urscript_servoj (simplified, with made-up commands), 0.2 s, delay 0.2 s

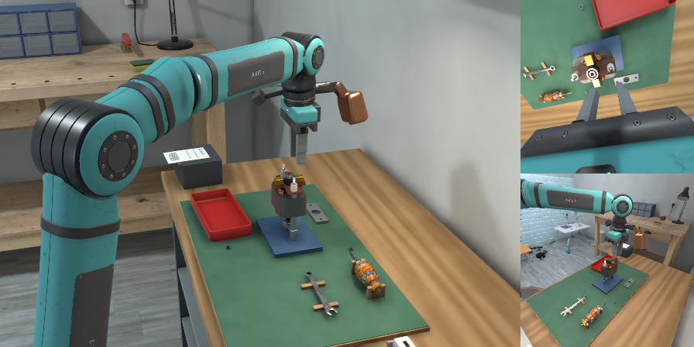R joints -41 9 84 0 86 40, 582 459 205, 1 0 -100, -3 100 0, 33. Camera 218 -686 728, 21 88 -43, 97 -24 -1
servoj([-0.7232, 0.1614, 1.4686, -0.0026, 1.5021, 0.6981])
rq_move(180)

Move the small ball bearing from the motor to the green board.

servoj([-0.7234, 0.1053, 1.5456, -0.0027, 1.4865, 0.6979])
